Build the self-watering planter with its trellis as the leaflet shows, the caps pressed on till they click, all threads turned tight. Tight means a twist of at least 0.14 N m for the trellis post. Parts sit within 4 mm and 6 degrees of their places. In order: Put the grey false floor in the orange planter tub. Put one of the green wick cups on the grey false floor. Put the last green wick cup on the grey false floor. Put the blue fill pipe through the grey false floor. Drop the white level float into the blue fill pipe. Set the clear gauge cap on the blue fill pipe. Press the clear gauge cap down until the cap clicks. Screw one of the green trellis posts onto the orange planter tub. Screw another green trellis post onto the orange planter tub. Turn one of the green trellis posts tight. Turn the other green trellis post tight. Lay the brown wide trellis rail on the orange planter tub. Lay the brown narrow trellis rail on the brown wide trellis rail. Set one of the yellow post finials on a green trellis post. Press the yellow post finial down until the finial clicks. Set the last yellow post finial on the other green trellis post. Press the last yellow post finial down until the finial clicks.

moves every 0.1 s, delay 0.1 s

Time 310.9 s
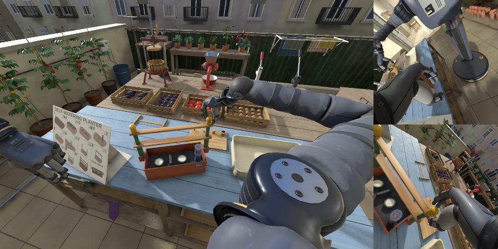C540 R529595377500600505446496584034t515523624i524571625m506571625r490540564l478540559e611551311 L408589305500600500402500521031t516476625i524430626m506430625r490460566l479461559e386546237 E454540

R501489500497500500500t500506500i500494500m500494500r500500501l501499501
R500492500498500500500t500512500i500488500m500488500
R500495499498500500500t500512500i500488500m500488500
Rt500507498i499496498m500496498l500500499
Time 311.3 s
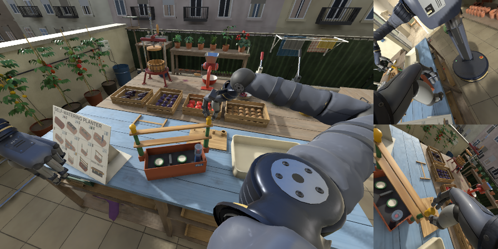C540 R529591377500600501446499584017t515530624i524563626m506563626r490540566l479539560e610551312 L408589305500600500402500521031t516476625i524430626m506430625r490460566l479461559e386546237 E454540

R500499500t500499500i500498500m500499500
Rt500504498i500497499m500497499
R500501500t502521493i498488497m500489496r500500498l500500498
R500504499t505536482i497481492m499482491r500500497l501500497
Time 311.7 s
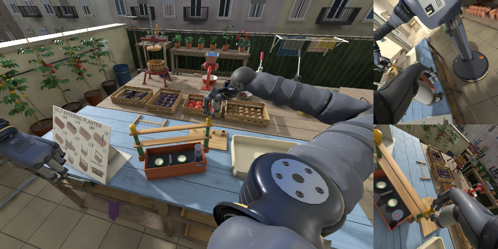C540 R529591377500600500446500584006t515536623i523558625m506558624r490540566l479539559e610551312 L408589305500600500402500521031t516476625i524430626m506430625r490460566l479461559e386546237 E454540

R501507498499500500500t499492503i501504502m500503502r500500499l501500500
R502510498498500499500t500493503i500502501m501504503r500500502l500500502
R503513498498500498500r500501500l500500501
R503514498t499495502i499500500m501507503r500500501l500500501
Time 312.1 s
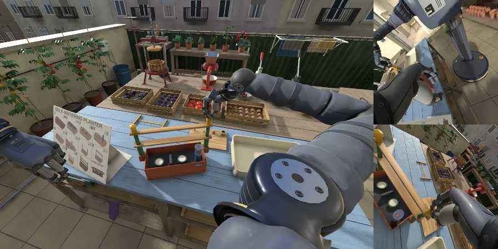C540 R529592377500600500446500584000t516540623i524558625m505551622r490540565l479539559e610551313 L408589305500600500402500521031t516476625i524430626m506430625r490460566l479461559e386546238 E454540

R504516499497501498500m501508504r500500501l500500501
Rm501510505
R503515498497500498500m501511506
Rm501511506
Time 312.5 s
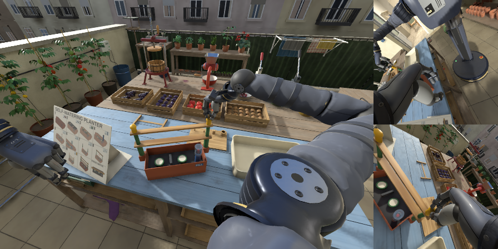C540 R529592377500600500447500585004t515536624i524559625m506552622r490540566l479539560e610550313 L408589305500600500402500521031t516476625i524430626m506430625r490460566l479461559e386546238 E454540

R500502503500500500500i499498500m501512506
Rm502513507
Rm502513507
Rm501511505
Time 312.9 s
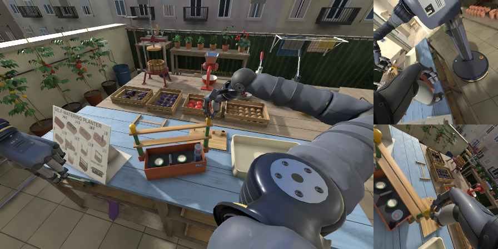C540 R529591377499600501447499584006t515536624i523558625m506557625r490540566l479539560e610550311 L408589305500600500402500521031t516476625i524430626m506430625r490460566l479461559e386546237 E454540

Rm501510504
R499503499 L499501500
R499496500m500502501
R500487500499500500500m499493497
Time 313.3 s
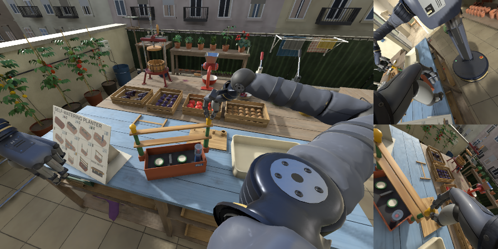C540 R529591377500600500446499584011t515536624i523558625m508567629r490540566l479539560e610550312 L408589305500600500402500521031t516476625i524430626m506430625r490460566l479461559e386546237 E454540

R501480500m499491496
R501477499
R499481499
R499488500
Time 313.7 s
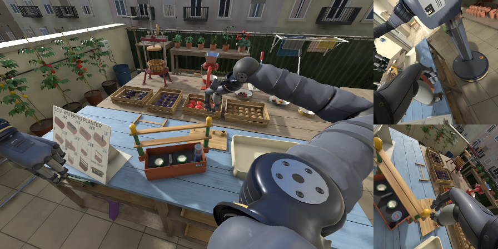C540 R529583376499600500446500584007t515536624i523557625m506559625r490540566l479539560e609550313 L408589305500600500402500521031t516476625i524430626m506430625r490460566l479461559e386546237 E454540

R500493501
R500495500
R500497500
hold
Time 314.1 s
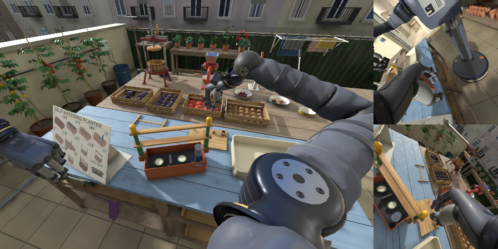C540 R529580376499600500446500584007t515536624i523557625m506558625r490540566l479539560e609550314 L408589305500600500402500521031t516476625i524430626m506430625r490460566l479461559e386546237 E454540

hold
hold
B500500503
B500500512
B500500527
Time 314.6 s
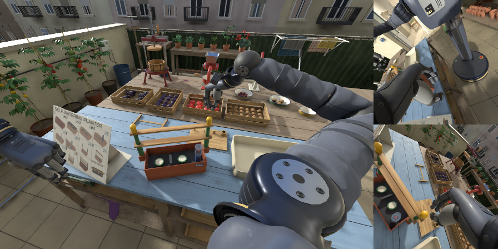C540 R529579377499600500446500584007t515536624i523557625m506558625r490540566l479539560e609550314 L408589305500600500402500521031t516476625i524430626m506430625r490460566l479461559e386546237 E454540

R498500499 B500500541
L497500498 B500500553
B500500561
R498499499 B500500567
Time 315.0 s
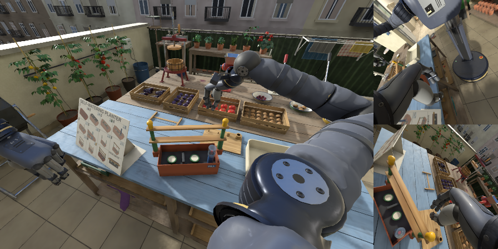C540 R529580377499600500446500584007t515536624i523557625m506558625r490540566l479539560e611550311 L408589305500600500402500521031t516476625i524430626m506430625r490460566l479461559e386546239 E454540

L500500499 B500500570
B500500571
B500500568
B500500562
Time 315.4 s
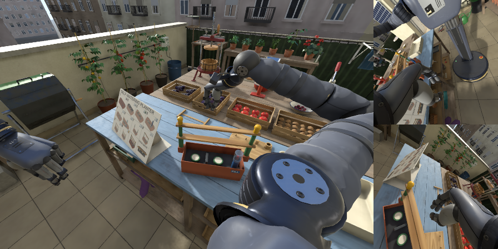C540 R529579377500600500446500584007t515536624i523557625m506558625r490540566l479539560e611550312 L408589305500600500402500521031t516476625i524430626m506430625r490460566l479461559e386546240 E454540

B500500553
B500500542
R502500500 B500500529
L502500501 B500500514
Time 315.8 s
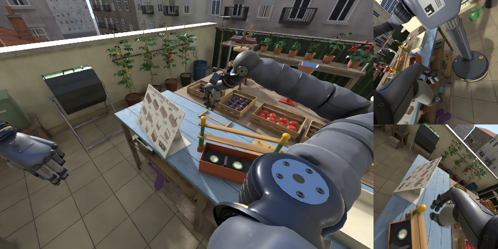C540 R529579377500600500446500584007t515536624i523557625m506558625r490540566l479539560e610550313 L408589305501600500402500521031t516476625i524430626m506430625r490460566l479461559e386546238 E454540

R503501500 L502500502 B504500503
B514500499
L500500501 B528500499
B541500499
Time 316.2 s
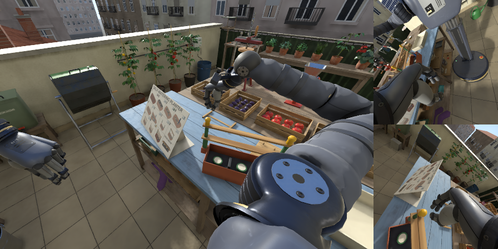C540 R529579377499600500446499584007t515536624i523557625m506558625r490540566l479539560e608550314 L408589305500600501402500521031t516476625i524430626m506430625r490460566l479461559e386547237 E454540

B551500500
B557500500
R499500501 B559500500
B557500500
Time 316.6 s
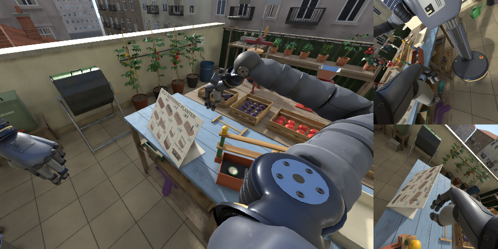C540 R529580376500600500446500584007t515536624i523557625m506558625r490540566l479539560e612550311 L408589305500600500402500521031t516476625i524430626m506430625r490460566l479461559e389546234 E454540

B553500500
B545500500
B534500500
B521500500
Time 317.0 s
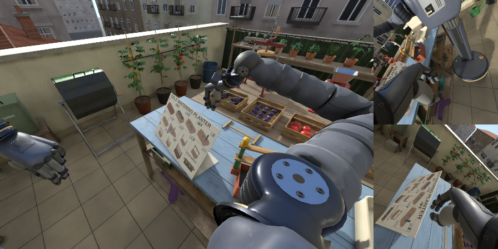C540 R530580376500600500446500584007t515536624i523557625m506558625r490540566l479539560e611550312 L408590305501600500402501521031t516476625i524430626m506430625r490460566l479461559e388546234 E454540

B508500498
B501500489
B499500472
R502500500 L502499500 B499500455
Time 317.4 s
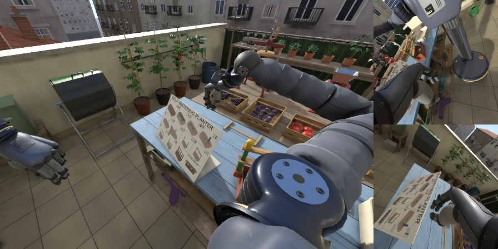C540 R529579377500600500446500584007t515536624i523557625m506558625r490540566l479539560e608550316 L408589305500600500402500521031t516476625i524430626m506430625r490460566l479461559e386546236 E454540

R501501503 L501501504 B500500443
R502501502 B500500439
B500500442
B500500452
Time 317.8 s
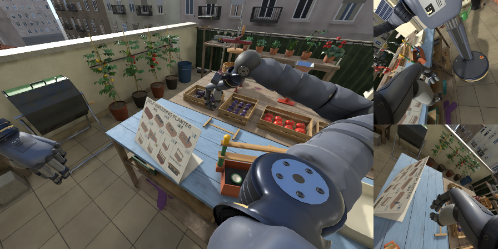C540 R530580376500600500447500584007t515536624i523557625m506558625r490540566l479539560e607550315 L408589305500600500402500521031t516476625i524430626m506430625r490460566l479461559e386546234 E454540

B500500467
R497500499 L497500498 B500500485
R495500500
hold
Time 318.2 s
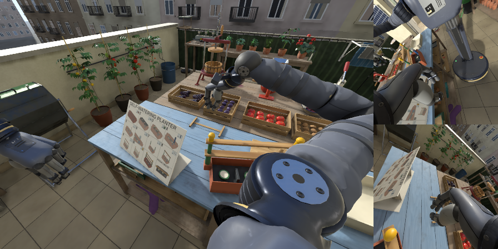C540 R529580377499600500446500584007t515536624i523557625m506558625r490540566l479539560e609550313 L408589305500600500402500521031t516476625i524430626m506430625r490460566l479461559e386546237 E454540

L499500499
hold
hold
hold
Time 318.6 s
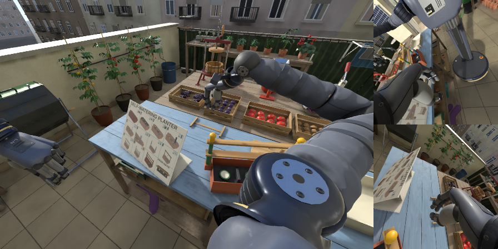C540 R529579377499600500446500584007t515536624i523557625m506558625r490540566l479539560e609550314 L408589305500600500402500521031t516476625i524430626m506430625r490460566l479461559e386546237 E454540

R500500500
hold
hold
R490501502498505499500t500497500i500503500m500502500
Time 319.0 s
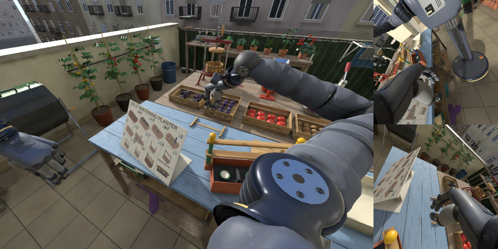C540 R529580377500600500446500584007t515536624i523557625m506558625r490540566l479539560e609550314 L408589305500600500402500521031t516476625i524430626m506430625r490460566l479461559e386546237 E454540

R479502506496511498500t500489500i500511500m500511500
R471502509495514497500t500489500i500511500
R468503510494515497500
R467503509494516497500
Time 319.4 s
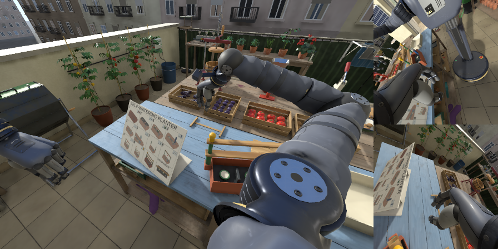C540 R520580379502600493461507592027t515526624i523567625m506568625r490540566l479539560e602550324 L408589305500600500402500521031t516476625i524430626m506430625r490460566l479461559e386546237 E454540

R468502508494516497500
R469502508494516498500
R468503509494517498500
R468503509494517499500
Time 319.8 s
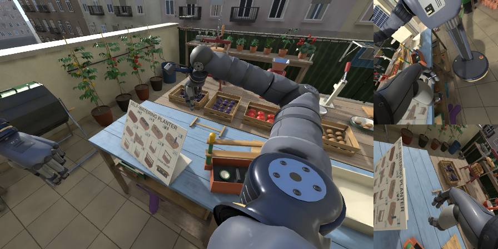C540 R506582383502598483486518597029t515525624i523569625m506569625r490540566l479539560e585552341 L408589305500600500402500521031t516476625i524430626m506430625r490460566l479461559e386546237 E454540

R468503509494516500500
R469503509493516500500e461499517
R469502509493516500500e461498515
R469502508494516501500e461499512
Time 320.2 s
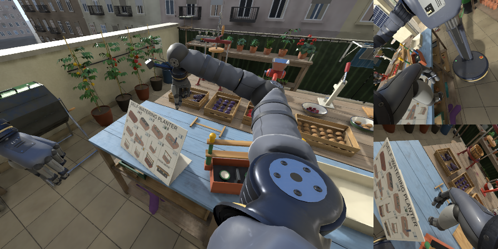C540 R492583387496596472511528595029t515525624i523569625m506569625r490540566l479539560e567553350 L408590305500600500402500521031t516476625i524430626m506430625r490460566l479461559e386547237 E454540

R469503508494516501500e462501510
R469503509494516501500e463500508
R470504509494516502500e464500505
R471505508494516503500e466500503
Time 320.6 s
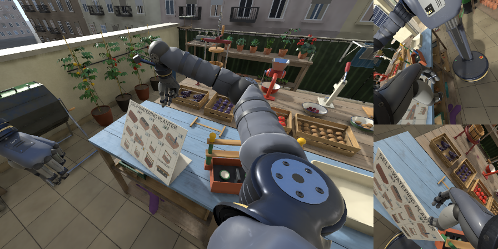C540 R478584391487593465533538587029t515525624i523569625m506569625r490540566l479539560e549552355 L408589305500600500402500521031t516476625i524430626m506430625r490460566l479461559e386546237 E454540

R471507508494516503500
R474511507495515503500
R479514505496514503500
R487514503497511503500
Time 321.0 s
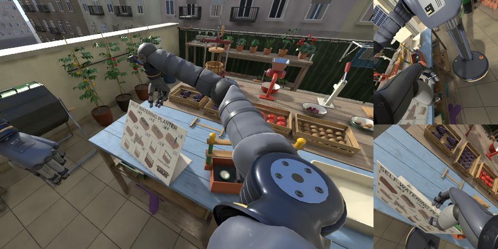C540 R465588395474588461550547573029t515525624i523569625m506569625r490540566l479539560e535553356 L408590305500600500402500521031t516476625i524430626m506430625r490460566l479461559e386547237 E454540

R495512502498507502500
R500509501
R501505500
R500502499
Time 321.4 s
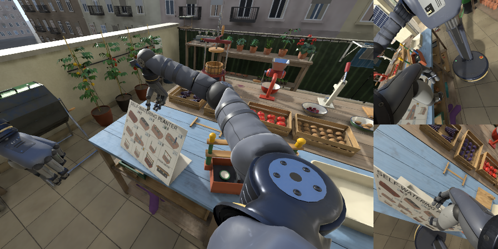C540 R462593396468587461555550567029t515525624i523569625m506569625r490540566l479539560e531556356 L408589305500600500402500521031t516476625i524430626m506430625r490460566l479461559e386547237 E454540

hold
hold
hold
R500509500
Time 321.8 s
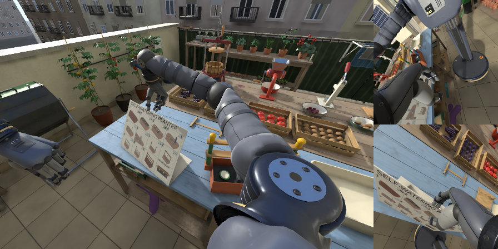C540 R462593396468587462555550567029t515525624i523569625m506569625r490540566l479539560e532556356 L408589305500600500402500521031t516476625i524430626m506430625r490460566l479461559e386547237 E454540

R500519500
R500521500
R498522499t500505500i501499501m500497501
R497527497t500506500i501501502m500498501
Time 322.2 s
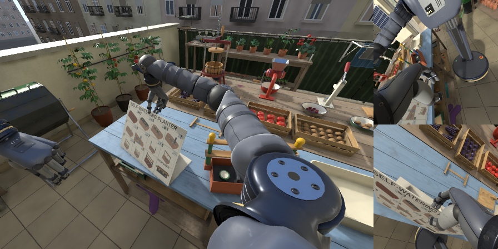C540 R462598397467587463555549567024t515525624i523561623m506568625r490540566l479539560e532558356 L408589305500600500402500521031t516476625i524430626m506430625r490460566l479461559e386547237 E454540

R496527496t500506500i501506504m500495500
R496523496t500505500i502510507m500495500
R495517495t500505500i503514509m500495500 L497501501
Rt500501500i503516511m500495500
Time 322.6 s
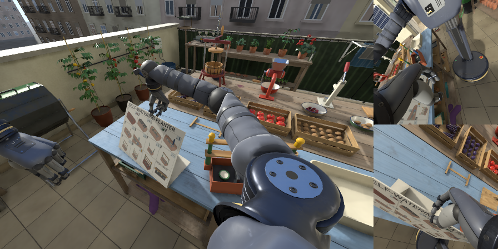C540 R463603398466587463555550567008t515529625i520541615m506562625r490540566l479539560e532561356 L408589305500600500402500521031t516476625i524430626m506430625r490460566l479461559e385547237 E454540

Ri503516510m500495500
Ri503515510m500495500
R495514494499499498500i504515510m500495500
Ri504515510m500495500 L499500502
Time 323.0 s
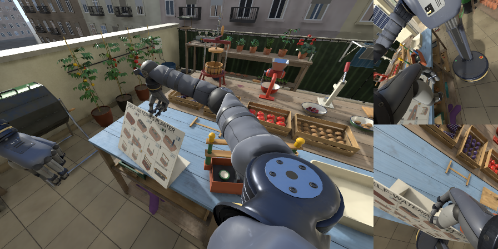C540 R462603397466586463555550567005t514526626i520538616m506555625r490540566l479539560e532561356 L408589305500600500402500521031t516476625i524430626m506430625r490460566l479461559e385547237 E454540

Ri504514510m500496500
Rt501508499m500499500
Rt501514497i504518508m500499498l500500499
Rt502520496i504517507m500497498r500500497l500500498
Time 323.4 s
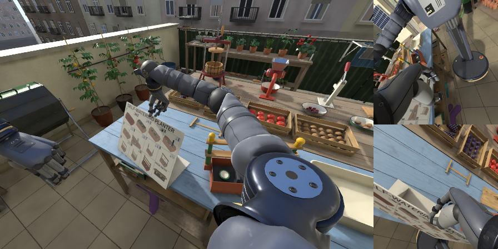C540 R462603397466586462555551566004t514524626i519534617m506551625r490540566l479539560e532561356 L408589305500600500402500521031t516476625i524430626m506430625r490460566l479461559e386547237 E454540

Rt502523494i503515506m499495497l501500497
R498513497i503514507r500500497
R505515504r500500497l501501497
R513516511499498497500e507500500
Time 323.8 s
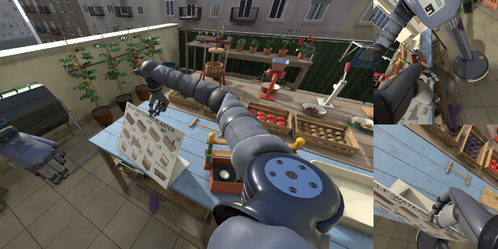C540 R463603397466586462554551567000t514527625i520538616m505547622r491540563l479539557e533561356 L408589305500600500402500521031t516476625i524430626m506430625r490460566l479461559e386547238 E454540

R521516517500498497500r500500497l500500498
R527517520500498496500r499500497l500500498
R526510522t501512497i499497499l500500498
R526507519500499499500i499494498m500499500r500501498l500501498
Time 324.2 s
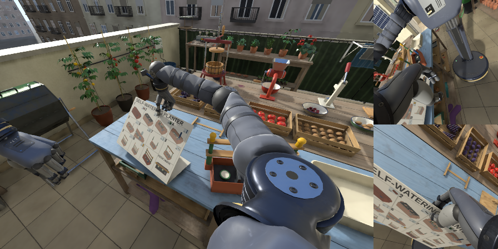C540 R471606403469587461554550568000t516535624i522550623m505549623r490540559l479540554e536560356 L408589305500600500402500521031t516476625i524430626m506430625r490460566l479461559e386546237 E454540

R524507516500498498500m500498499r500501498
R522507515500498498500t498509498l500501499
R523507517500498499500i498493497r500501499l500501499 L500501500
R524506519500498499500
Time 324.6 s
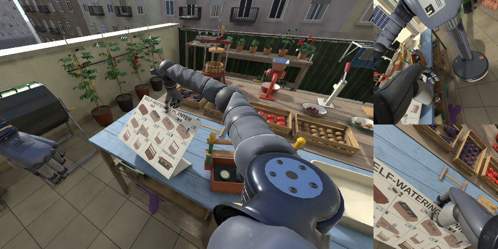C540 R481607411471587460552550569000t517535624i523550624m506550624r490541557l478541552e540560356 L408589305500600500402500521031t516476625i524430626m506430625r490460566l479461559e387546237 E454540

R524505518500498499500
R522503517501498499500t498508498i499493497r499501499
R520502515i500495497
R516501513501499499500
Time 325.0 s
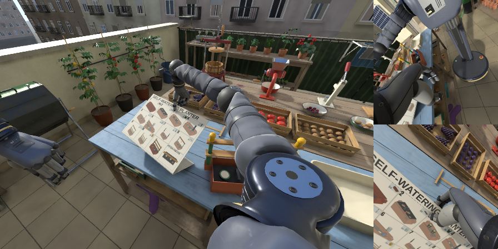C540 R491609418472587458551550570001t517534624i522551624m506550624r490542556l478541551e541560356 L408589305500600500402500521031t516476625i524430626m506430625r490460566l479461559e386546237 E454540

R509501508t498509497i499493497r500501500
R503501503501499499500
hold
hold
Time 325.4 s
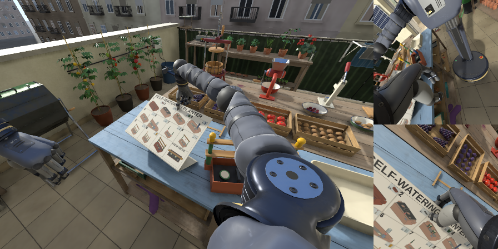C540 R495609420473587458551550570002t517534624i523551624m506550624r490543556l478541551e540560356 L408589305500600500402500521031t516476625i524430626m506430625r490460566l479461559e386546237 E454540

R500498501 L500500500
R501495501
R501494501
R501494501
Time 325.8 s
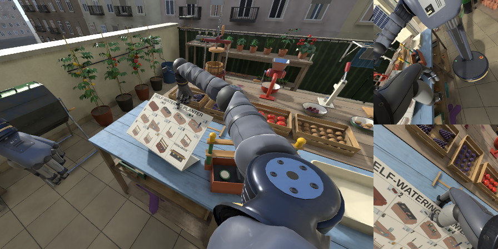C540 R495608421473587458551549571001t516534624i523550624m506550624r490543556l478541551e540559356 L408589305500600500402500521031t516476625i524430626m506430625r490460566l479461559e386546237 E454540

R500495501
R500495501i498493497
R501496501
R501497502
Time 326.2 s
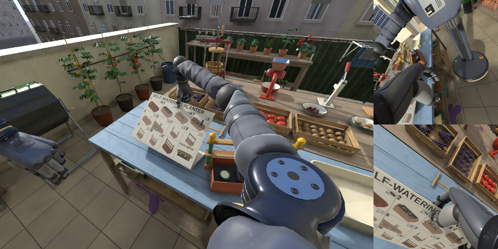C540 R495606421474587459551549571000t515534624i522549623m506550624r490543556l478541551e540558356 L408589305500600500402500521031t516476625i524430626m506430625r490460566l479461559e386546237 E454540

R501498502
R501497501
R501497500t502509498m500495498
R501497501
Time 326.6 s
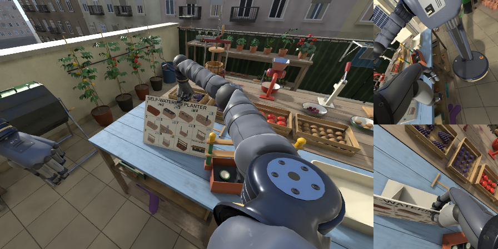C540 R495605422474587459551549571000t514535624i522547622m506551624r490543556l478541551e539558356 L408589305500600500402500521031t516476625i524430626m506430625r490460566l479461559e386546236 E454540

R501496501t503509498m500494498
Rt503510498
hold
hold
